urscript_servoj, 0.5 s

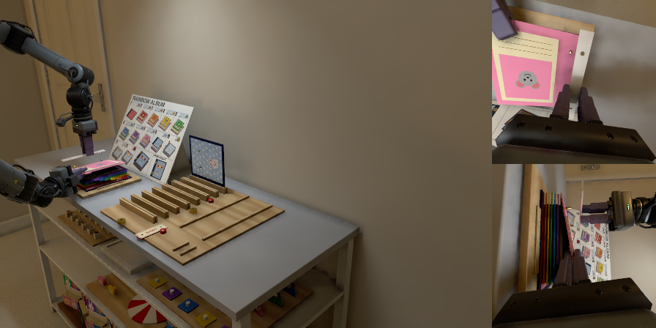R joints -21 4 -28 71 -2 38 74, 340 -5 68, 87 49 -3, -5 15 99, 5. L joints 63 25 -102 85 -63 -21 147, 421 118 95, 0 -2 -100, 0 100 -2, 19. Torso joints 631. Base. Camera -175 -1319 555, 67 66 -34, 70 -71 -1
servoj([-0.3656, 0.0728, -0.4957, 1.2379, -0.0285, 0.6556, 1.2888]) # right
rq_move(241) # right
servoj([1.1078, 0.4373, -1.7879, 1.4846, -1.0959, -0.3682, 2.5680]) # left
rq_move(203) # left
set_torso([0.631])
set_base([0.000, 0.000, 0.0000])

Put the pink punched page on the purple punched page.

servoj([-0.3654, 0.0725, -0.4953, 1.2371, -0.0280, 0.6574, 1.2887]) # right
rq_move(254) # right
servoj([1.0819, 0.3719, -1.7885, 1.4021, -1.0743, -0.3664, 2.5491]) # left
rq_move(213) # left
set_base([0.000, 0.000, 0.0001])
